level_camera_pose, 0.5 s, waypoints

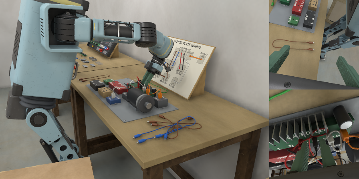R 56 453 1314, -51 82 -27, 46 -1 -89, 24. L -398 259 1639, 32 72 -61, -88 -1 -47, 100. Base. Camera 518, 0 35 94, 100 0 0
R514613579449582473546499411024 L400565660532572439412499453100 B500500500

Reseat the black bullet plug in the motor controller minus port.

R513615578449582473546500411024
